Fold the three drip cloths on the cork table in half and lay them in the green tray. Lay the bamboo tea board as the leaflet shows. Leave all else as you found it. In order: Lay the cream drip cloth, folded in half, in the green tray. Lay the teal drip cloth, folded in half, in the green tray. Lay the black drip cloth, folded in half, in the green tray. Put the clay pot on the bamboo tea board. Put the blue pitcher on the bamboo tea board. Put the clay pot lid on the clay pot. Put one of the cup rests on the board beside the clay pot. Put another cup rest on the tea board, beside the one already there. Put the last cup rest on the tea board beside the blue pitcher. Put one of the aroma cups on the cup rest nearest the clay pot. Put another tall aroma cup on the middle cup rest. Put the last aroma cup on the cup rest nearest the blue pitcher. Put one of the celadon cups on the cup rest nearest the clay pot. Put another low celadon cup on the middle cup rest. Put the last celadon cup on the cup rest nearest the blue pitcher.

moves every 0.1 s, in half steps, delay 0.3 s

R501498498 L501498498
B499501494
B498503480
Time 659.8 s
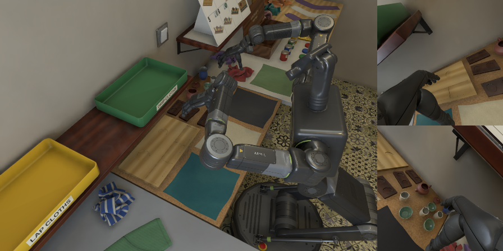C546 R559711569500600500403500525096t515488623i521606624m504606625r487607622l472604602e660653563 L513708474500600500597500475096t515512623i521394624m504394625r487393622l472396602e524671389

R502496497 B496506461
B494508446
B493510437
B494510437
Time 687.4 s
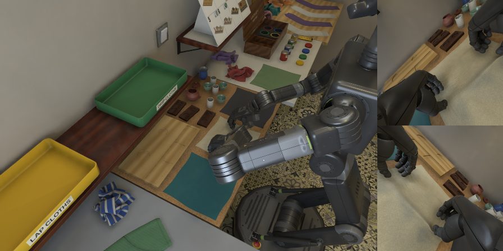C546 R563753494503600497405504530021t515529624i520566624m504565624r488565621l472567610e658703522 L539753456504600499575496434024t515471624i521432625m504433625r487435622l472433609e530667375

Rt500501500 L497504500t500504500i500492500m500492501r500496500l500496500
Rt500505500i500502500m500502501r500498500l500498500 Lm500494501
Rt501512498i499493499m500494500
Rt500501500i500496500m500497500r500501500l500501500 Lt500498500i500495500m500495501r500501500l500501500
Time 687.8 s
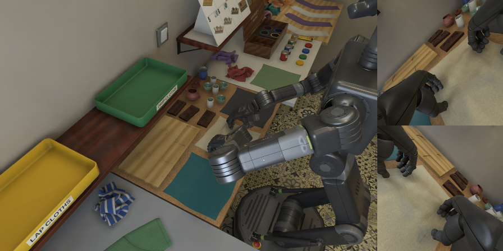C546 R563753495503600497405503530040t515519624i521574625m504574625r488570622l472572610e657703522 L539753456504600499575497434033t515475625i521428625m504426625r487430622l472429609e530667375

R502506501t499500500i500499500m499500500r500502500l500502500 Lt500492499i500502500m500499500l500501500
Rt500509499i500496500m500498500r500501500l500501500 Lt501485497i500507500m500502500
Rt501520495i500491498m500495499r500499500 Lt502481495i500511499m500505500
Lt501486496
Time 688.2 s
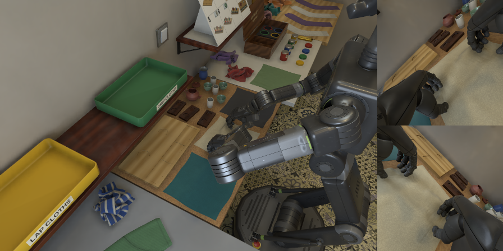C546 R563753495502600497405503530030t516527623i521572625m504574625r488569622l472571610e657703522 L539753456504600499575497434039t515477625i521422625m504424625r487428622l472426609e530667375

Rt501506498i500496499m500498500 Lt500497499i500505499m500502500r500499500
Rt499488503i500505501m500502501r500503500l500503500 Lt499513503i500497501m500500501r500498500l500498500
Rt499478505i500510502m500503502r500504500l500504500 Lt499522504i500494501m500498501r500496500l500497500
Rt499480504i500509502m500503502r500504500 Lt499519503l500497500
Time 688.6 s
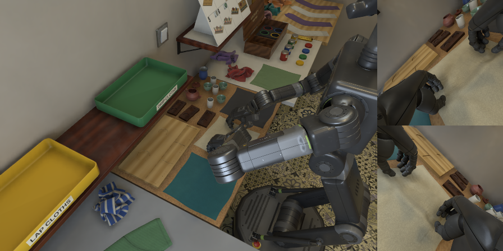C546 R563754495503600497405504530011t516541620i521565624m504571624r488570622l472572610e657703522 L538753457504600499575497434014t517459620i521431624m504427625r487429622l472427609e530667375

Ri500509502m500504502 Li500496500
Ri500508501 Li500497501
Li500497500
Ri500507501m500504501 Li500497501
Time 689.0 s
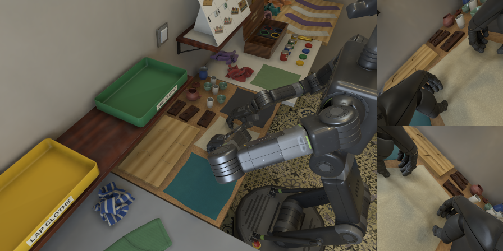C546 R563753495503600497405504530031t515524624i521570625m504572624r488574622l472576610e657703522 L539753456504600499575497434034t515476624i521428625m504427625r487426622l472424609e530667375

Ri500506501
hold
hold
hold
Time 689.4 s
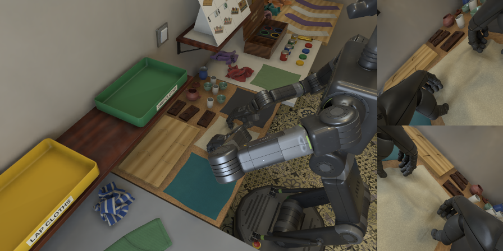C546 R563753495503600497405503530039t515520625i521574625m504573625r488574622l472576610e657703522 L539753456504600499575497434039t515480624i521426625m504426625r487425622l472424609e530667375

Ri501506500m499503501
hold
Lm499499501
Li501497500
R500506503i501503501
Rm500504502
Ri500502501
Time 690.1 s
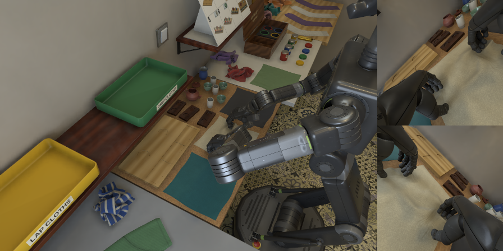C546 R563753495503600497405503530040t515520625i521576625m504574625r488574622l472576610e657703522 L539753456504600499575497434040t515480624i521426626m504426625r487425622l472424609e530667375

hold
R502504501i500502500 L501502498i500499500m500499500
R502500501500502500500i500501500m500504501 L501498498500500500500
R502496501500502503500 L498494499503500502500
R500492500501504506500i500499500 L499490502506500505500i499501500
R501492498501504508500i500498500m501501500 L499490502505500506500i499502500m500501500
R501494496500504510500i500498500m500498499 L499492502505498506500
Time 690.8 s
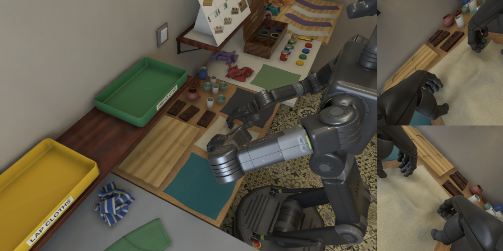C546 R563753495502600497405503530041t515520625i521577626m504575626r488574622l472576610e658703522 L539753456503600499575497434041t515480624i522424625m504425625r487425622l472424609e530667375

R501498498501502508500m500497499 L495498504505498506500i500501500
R498502499501502506500 L490502507
R498506499 L491508508
R498510499m500499500 L494510505
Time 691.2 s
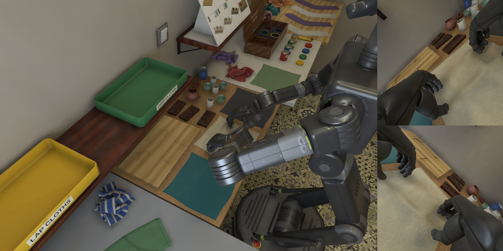C546 R563752495497600498405498532041t515520625i521575626m504576626r488574622l472576610e660704521 L538752457499600503575503434039t515480624i521426625m504426625r487425622l472424609e531667373

R501510498 L499510502
R501510498 L500508500
L500508500
hold
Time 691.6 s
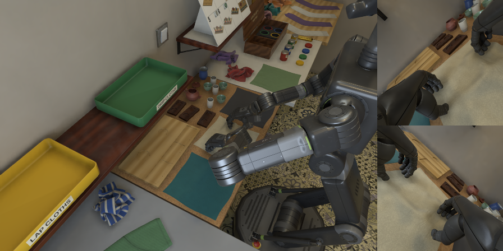C546 R562753495495600498406496533040t515519625i521575626m504574625r488574622l472576610e661704520 L537753458498600504575504434040t515480624i521426625m504426625r487425622l472424609e531669374

R502510501 L498508499
hold
hold
R502510501502500501500t501501500i500498500m500499500r500496500l500497500 L500508497502500501500i500501500r500503500l500502500
Rt501507499i499495499m500498499r500494500l500494500 Lt501494500i500504500m500502500r500506500l500506500
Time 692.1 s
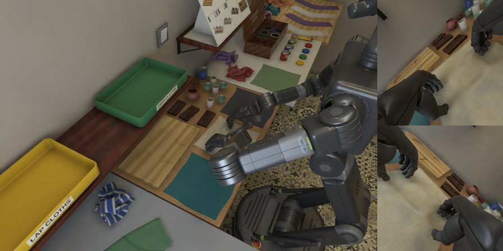C546 R563753494495600498406496533039t514520624i521575626m504574625r488574622l472576610e660704520 L537753458498600504575504434040t514481624i521426625m504426625r487425622l472424609e531669374

Rt500501500i500498500m500499500r500497500l500497500 Lt502483497i500509498m501505499r500506500
R500510500500500503500t501510499i500495499m500497500r500497500l501496500 L498508499500500503500t502479495i500511497m501506498r500504500
Rt500501500i500498500m500499500r500501500l501501500 L497508500502500504500t503470490i500514496m500509497r500503500l500503500
Rt501500500i500499500m500498500r500498500l500499500 Lt503477491i500513497m500509498r500504500l500504500
Rt502515497i500493499m500496499r500496500l500497500 Lt501487496i500508498r500505500l500505500
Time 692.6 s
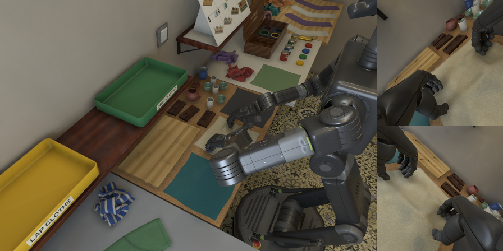C546 R563753494495600498406496533036t515521624i521571625m504573625r488570622l472571610e661704520 L537753458498600504575504434034t514478624i521430625m504428625r487430622l472429609e532669374

R502510501503500502500t503529492i499486496m500493498 L500500500502500501500t500496500i500505499r500505500l500505500
Rt504537487i499482494m500491497 Lt500500502i499504500m500503501r500505500l500505500
R500506500502500504500t503528489i499486495m500491497r500497500l500497499 Lt499504503i499503500m500501501r500504500l500504500e498496503
Rt502514495i500491498m500492499r500495500l500495499 Lt499506503i500502500m500501501r500504500l501504500
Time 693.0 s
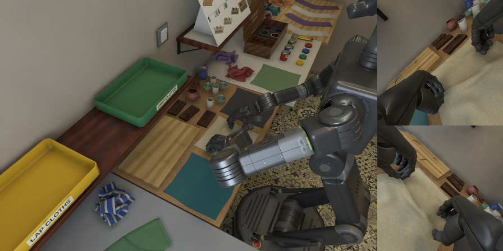C546 R563753494494600498406495533033t514521624i521568625m504570625r488568622l472570610e661704520 L537754458497600505575506434000t517453617i521441623m504438623r487435622l472433609e532670374

Ri500490497l500495500 L501502498502500501500t499507503i500501500m500500501r500503500
Ri500489497m501494499r500495500l500495500 Lt500508503i500500501m500499501r500501500l500501500
Rt501507497i500490497m500495499r500495500l500495500 Lt500510503i500497501m500498501r500497500l500497500
R503502500500502500500t500501500i500493499m500497500l500496500 Lt500510503i500495501m500497501r500495500l500495500
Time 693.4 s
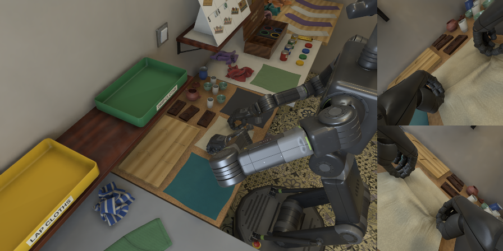C546 R562754494492600499406493533000t516547618i520558623m504562623r488563622l472565609e662705519 L536754458496600506575507434000t516455619i520442623m504440623r487440622l472439609e532670374

Rt499497502i500496500m500498501r500497500l500497500 Lt499511503i500495501m500497501r500495500l500495500
R503504500500500500500t499495503i500497500m500499501r500498500l500498500 Lt499512503m500497501
Rt499494503i500499500r500498500l500498500 Lt499513504m500497502
Rt499493503r500498500l500498500 Lt499513503m500499501
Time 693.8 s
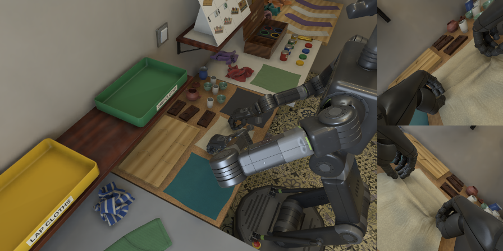C546 R562754494492600499406492533000t517546619i521557624m504559623r488557622l472559609e662705519 L536754458495600507575508434006t516461622i521440624m504439624r487439622l473437609e532670373

Lt499514503
Rt499493503i500501501m500500501 Lt499514503
Rt499493502r500499500 Lt499515503
Rl500499500
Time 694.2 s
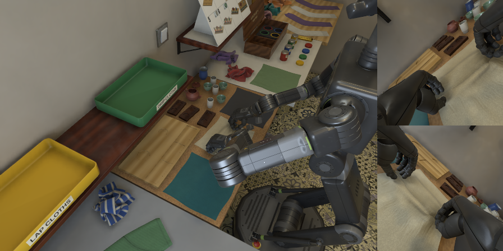C546 R562754494491600500406492533000t517542621i521556624m504559624r488555622l472556609e662705519 L536753459495600507575508434013t515464623i521437625m504436626r487436622l472434609e532670374

Rr500498500 Lt500515503
Rr500499500
Lt500515502
Lt500515502
Rt499494502 Lt500504501i500501501m500501500r500504500l500504500
Ri500502500r500503500l500503500 Lt501492498i500503499m500503499r500505500l500505500
Ri500503500r500506500l500506500 Lt502480493i500509497m500506498r500505500
Ri500504500m500501500r500507500l500507500 Lt504470487i500515494m500509496r500503500l500503500
Rt498493502 Lt503476489
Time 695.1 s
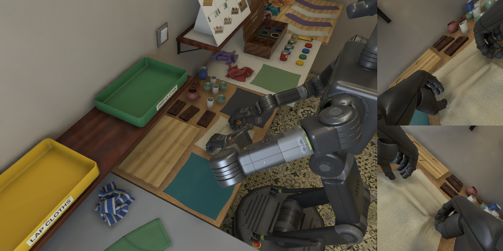C546 R562754494491600500406492533002t516540622i521556625m504559625r488553622l472555609e662705519 L536753459495600507575508434017t515469624i521437625m504436626r487437622l472435609e532669374

Rt498491503m500501501 Lt502488495i500507498m500503499r500501500
Rt498494503i500498501m500499501r500499500l501499500 Lt502485493i499510497m500503500r500501500l500501500
Rt500501500i500497499m500499500r500495500l501495500 Lt502482491i499512496m500503499r500502500l500502500
Rt501512496i500491497m500496498r500494500l500494500 Lt502483492m500504499r500502500
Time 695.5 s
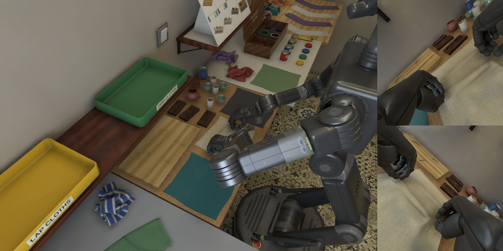C546 R562754494491600500406492533004t516540622i521560625m504559625r488560622l472562609e662705519 L537754458496600507575508434000t516455620i521442623m504443623r487442622l472440610e532670373

Rt501514494i499491496m500494497r500495500l500495500 Lt502486493i499510496m500503499r500502500l500502500
R502506501t501514494i499493497l500497500 Lt502484492i499512496m500504499
Rt502516492i499491496m501494498 Lt502483492i499513496r500501500l500501500
Rt503519490i500488495m501494498 Lt503479489i499515494m501505498r500501500
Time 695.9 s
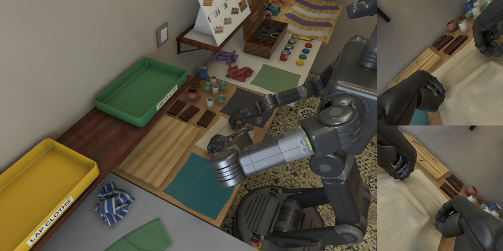C546 R562754494491600499406492533000t516542622i521556624m504559625r487556622l472558609e662705519 L537754458495600507575508434000t516454621i521442624m504444623r487444622l472442610e532670373

Rt504521488i500485494m501493498 Lt503476488i499516494m501506498r500501500l500501500
Rt504521488i499485494 Lt504475486i499517493r500502500l500502500
Ri498485494r500499500l500499500
Rt504520489i497484494m500494498 Lt504475486i500518493m500506497
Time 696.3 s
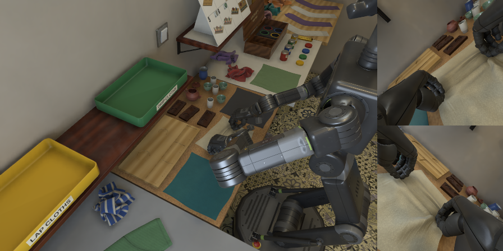C546 R562754494491600500406492533000t515549620i521555624m504554623r488554622l472555609e662705519 L537754458496600507575508434000t516455621i521442624m504445623r487445622l472443609e532670373

Ri498484493r500498500
Rt504521488m500494497l500499500
Ri500482492m500494497r500498500 Lt504474485i499518492m500506497r500501500l501501500
Rl500499500
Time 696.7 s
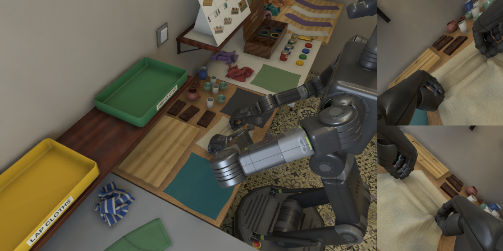C546 R563754494491600499406492533000t515550619i521555624m505553623r487553622l472554609e662705519 L537754458496600507575508434000t515454621i520442625m504446623r487447622l472445609e532670373

hold
hold
R501502506 L500500500
R502498504t506522488 L500496500
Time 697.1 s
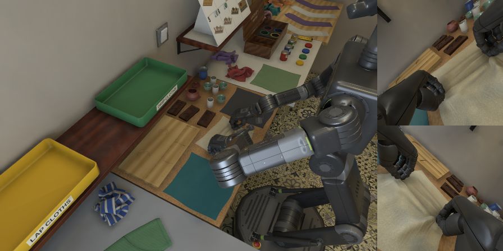C546 R562754494491600499406492533000t513550620i516556625m504552623r487551622l472553609e662705519 L537754458495600507575508434000t516454621i521442625m504447623r487448622l473446610e532670373

R499490504 L500490500
R499484504 L500484500
R499478502m501493497l500499500e494494511 L500478500
R500478500t506522487 L501478498i499519492
R498478499 L501478498
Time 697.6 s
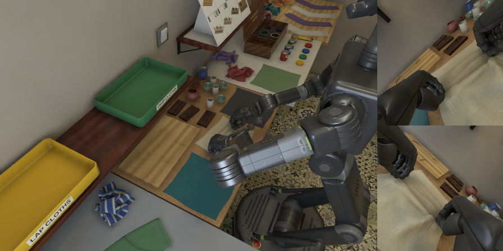C546 R562753494492600499406492533000t513550620i517556625m504553624r487551622l472553609e662705519 L537753458496600507575508434000t516454621i521442625m504447623r487448622l473446609e532669373

R499480502 L503480500m501506497
R499480502l500501500 L502480501t504475486i496516493m501507497
R499482502 L500480500r500501500l500501500
R498482499 L500482500
